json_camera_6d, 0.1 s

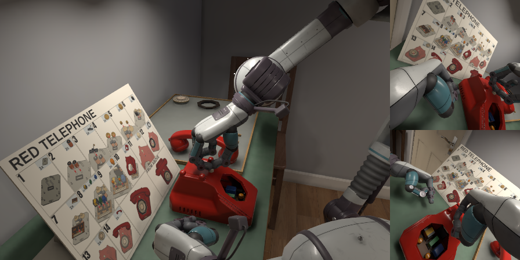R 37 97 704, -8 90 42, -98 1 -22, 0, tips 24 49 130, 28 65 133, 9 55 79. L -8 203 618, 24 -2 97, 97 4 -24, 0, tips 29 -53 100, 26 -59 153, 8 -54 93. Base. Camera 503, 1 -90 -44
{"right": {"position": [0.037, 0.097, 0.704], "rotation": [0.203, 0.427, -0.881, -0.976, 0.011, -0.220], "gripper": 0.000, "thumb": [0.024, 0.049, 0.130], "index": [0.028, 0.065, 0.133], "middle": [0.009, 0.055, 0.079]}, "left": {"position": [-0.008, 0.203, 0.618], "rotation": [0.030, -0.999, -0.025, 0.971, 0.035, -0.236], "gripper": 0.000, "thumb": [0.029, -0.053, 0.100], "index": [0.026, -0.059, 0.153], "middle": [0.008, -0.054, 0.093]}, "base": [0.000, 0.000, 0.000]}

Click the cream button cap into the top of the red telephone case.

{"right": {"position": [0.037, 0.102, 0.707], "rotation": [0.203, 0.441, -0.874, -0.976, 0.020, -0.217], "gripper": 0.000, "thumb": [0.025, 0.047, 0.132], "index": [0.028, 0.068, 0.135], "middle": [0.009, 0.055, 0.085]}, "left": {"position": [-0.011, 0.203, 0.616], "rotation": [0.030, -0.999, -0.026, 0.971, 0.035, -0.236], "gripper": 0.000, "thumb": [0.030, -0.055, 0.100], "index": [0.026, -0.060, 0.154], "middle": [0.008, -0.054, 0.093]}, "base": [0.000, 0.000, 0.000]}
